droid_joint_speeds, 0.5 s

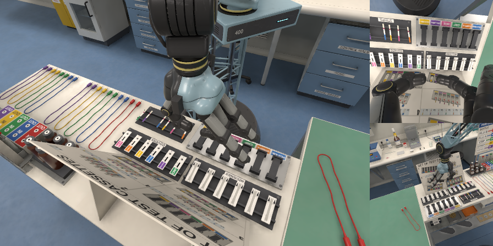R joints 59 29 22 107 -11 46 -70, 540 -410 180, 4 3 -100, 78 62 5, 20, tips 0 -23 158, 30 122 159, 0 20 160, -30 122 159. Torso joints 523. Camera 818 -538 565, -62 22 -75, 40 92 -5

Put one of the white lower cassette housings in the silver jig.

[-0.07, 0.30, -0.09, -0.02, -0.13, -0.27, -0.01, 0.87, 0.000, 0.000, 0.000, 0.000, 0.000, 0.000, 0.000, 0.000, 0.000, 0.000, -0.001, 0.002, 0.000]
